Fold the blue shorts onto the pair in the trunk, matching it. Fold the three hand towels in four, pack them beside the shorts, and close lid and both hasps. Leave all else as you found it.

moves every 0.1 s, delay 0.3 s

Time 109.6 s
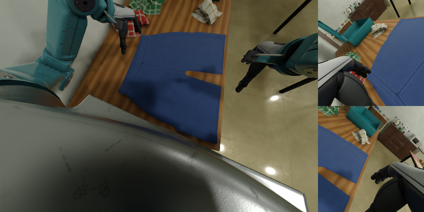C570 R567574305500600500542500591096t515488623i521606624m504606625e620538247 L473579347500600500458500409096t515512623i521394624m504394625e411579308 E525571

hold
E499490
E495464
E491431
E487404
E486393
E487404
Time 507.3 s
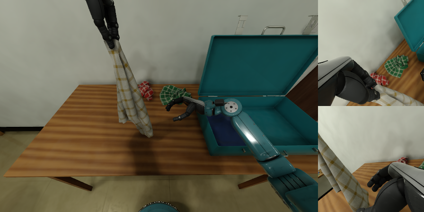C545 R514590331414538465462499592050t515514624i521579625m504579625e595595263 L468521336509600498474501403000t514461625i521448626m504449625e404520294 E500546

L500493500504514509500e505495501
L500493500505514508500
L500494500505513508500
L500495500505513508500
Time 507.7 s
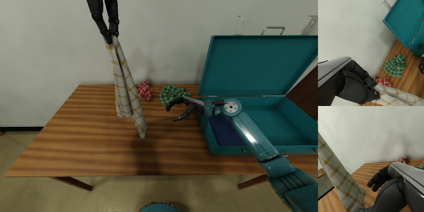C545 R514590331414538465462499592050t515514624i521579625m504579625e595595263 L468518336497600504456502410000t514461625i521448626m504449625e404516293 E500546

R500500500 L500496499504513508500
L500496499504513508500
L500497500505514507500
L499498500506514505500
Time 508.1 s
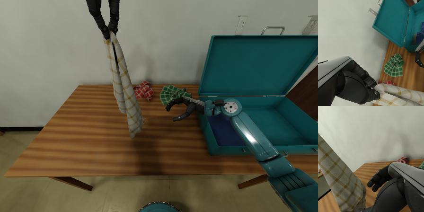C545 R514590331414538465462499592050t515514624i521579625m504579625e595595263 L467516336487598512439502421000t514461625i521448626m504449625e406514293 E500546

L499498499507514503500
L498498499507514502500
L499499499507514502500
L499499499507514502500
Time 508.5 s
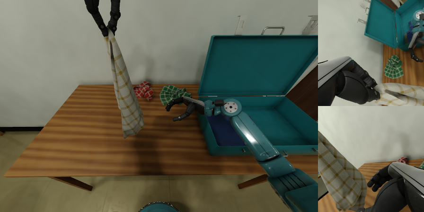C545 R514590331414538465462499592050t515514624i521579625m504579625e595595263 L467515336482596523425501434000t514461625i521448626m504449625e406514293 E500546

L499499499507515502500
L498498500507515502500
L498498500507514502500
L499499499507514502500
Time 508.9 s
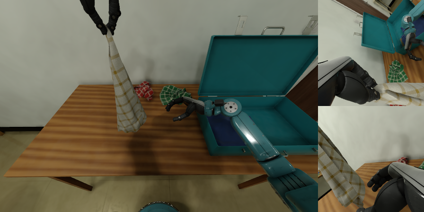C545 R514590331414538465462499592050t515514624i521579625m504579625e595595263 L467514336485592537412505452000t514461625i521448626m504449625e403517292 E500546

L499500499507514503500
L498500499507515503500
L498499500507515502500
L498499500507514502500
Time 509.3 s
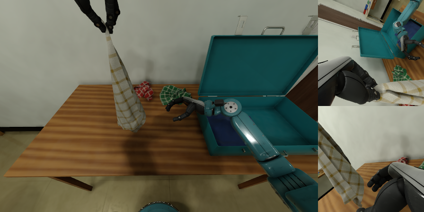C545 R514590331414538465462499592050t515514624i521579625m504579625e595595263 L466513337491587549404506472000t514461625i521448626m504449625e400521291 E500546

L498500500507514502500
L499500500507514502500
L499501500506513502500
L499501500505511502500
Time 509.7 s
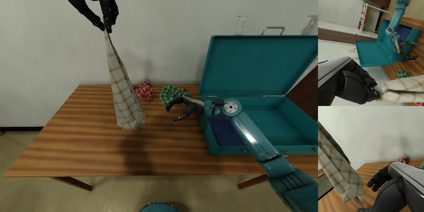C545 R514590331414538465462499592050t515514624i521579625m504579625e595595263 L466513337500581558400504494000t514461625i521448626m504449625e398524291 E500546

L499500500504509502500
L499500500503506501500
hold
L500500500500501500500
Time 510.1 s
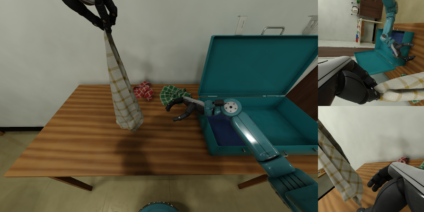C545 R514590331414538465462499592050t515514624i521579625m504579625e595595263 L466513337509576565401501512000t514461625i521448626m504449625e396527291 E500546

hold
hold
hold
hold
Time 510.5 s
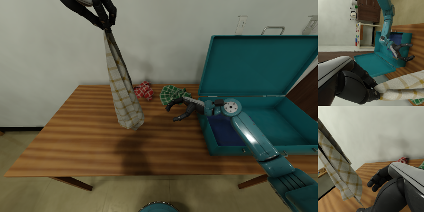C545 R514590331414538465462499592050t515514624i521579625m504579625e595595263 L466513337511575565401500516000t514461625i521448626m504449625e396528291 E500546

hold
hold
hold
hold
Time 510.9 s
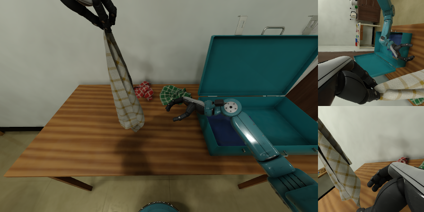C545 R514590331414538465462499592050t515514624i521579625m504579625e595595263 L466513337511575565401500516000t514461625i521448626m504449625e396528291 E500546

hold
hold
hold
hold
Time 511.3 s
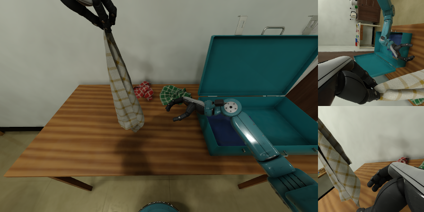C545 R514590331414538465462499592050t515514624i521579625m504579625e595595263 L466513337511575565401500516000t514461625i521448626m504449625e396528291 E500546

hold
hold
hold
hold
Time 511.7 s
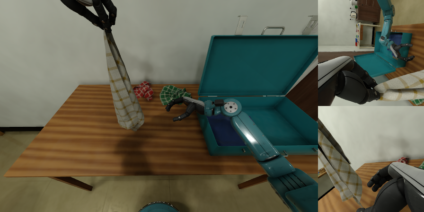C545 R514590331414538465462499592050t515514624i521579625m504579625e595595263 L466513337511575565401500516000t514461625i521448626m504449625e396528291 E500546

hold
hold
hold
hold
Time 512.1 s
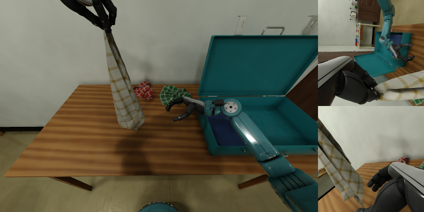C545 R514590331414538465462499592050t515514624i521579625m504579625e595595263 L466513337511575565401500516000t514461625i521448626m504449625e396528291 E500546

R497502498499501501500t500504500i500497500m500497500
R493505495499501502500t500506500i500495500m500495500
R488509492499501502500m500495500
R486511491499501503500t500504500i500495500m500495500
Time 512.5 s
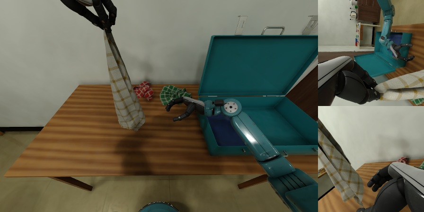C545 R514590331414538465462499592050t515514624i521579625m504579625e595595263 L466513337511575565401500516000t514461625i521448626m504449625e396528291 E500546

R485512491499502503500t500501500i500499500m500499500
R484512492499502503500t500505500i500497500m500498500
R483512493499502503500t500498500i500501500m499500500
R483512495498502504500t500502500i500498500m500498500
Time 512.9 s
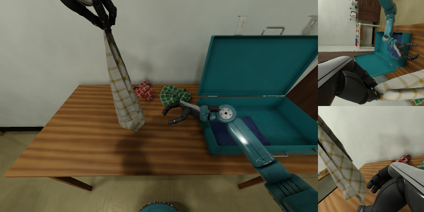C545 R509594328412534466464500593038t515520624i521574625m504573625e593597260 L466513337511575565401500516000t514461625i521448626m504449625e396528291 E500546

R483511495498503504500t500499500i500499500m500499500
R482511495499503504500t500504500i500498500
R482510496499503504500t500507499i500496499m500498499
R481509498498503505500t499500500i500501500m500501500
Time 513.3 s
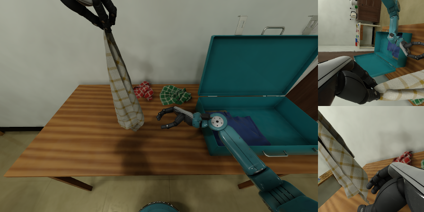C545 R502599325410529468467500594037t515521624i521573625m504572625e589601257 L466513337511575565401500516000t514461625i521448626m504449625e396528291 E500546

R481507498498503505500t500498500m500501500
R480506499498503505500t500496501
R480503503
R481501507499501502500
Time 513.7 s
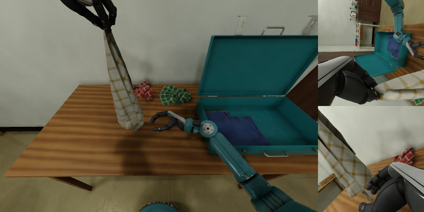C545 R494602324407522471471500596031t515524624i521571625m504572625e583605253 L466513337511575565401500516000t514461625i521448626m504449625e396528291 E500546

R485500512
R487501515
R490500516
R492500514e497495516
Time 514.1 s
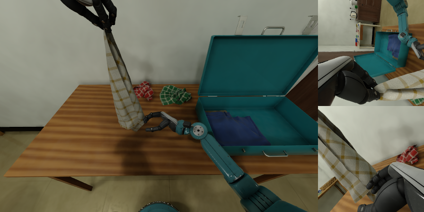C545 R485603326405517473473501596036t515521625i521572625m504573625e576607254 L466513337511575565401500516000t514461625i521448626m504449625e396528291 E500546

R494500511e502494515
R496500509e503495511
Re501497506
hold
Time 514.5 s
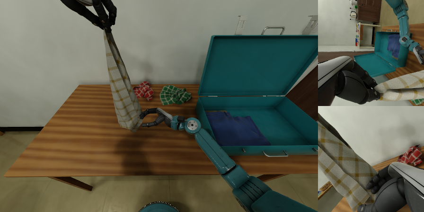C545 R481603332405517473473501596036t515521625i521573625m504573625e572605260 L466512337511575565401500516000t514461625i521448626m504449625e396528291 E500546

hold
hold
hold
hold
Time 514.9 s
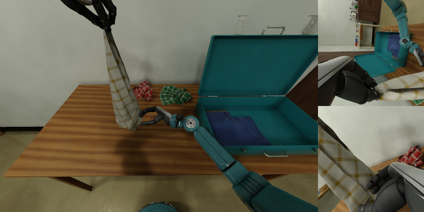C545 R481603333405517473473501596036t515521625i521573625m504573625e572604263 L466512337511575565401500516000t514461625i521448626m504449625e396528291 E500546

hold
hold
hold
hold
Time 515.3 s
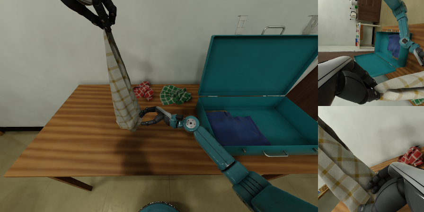C545 R481603333405517473473501596036t515521625i521573625m504573625e572604263 L466512337511575565401500516000t514461625i521448626m504449625e396528291 E500546

hold
hold
hold
hold
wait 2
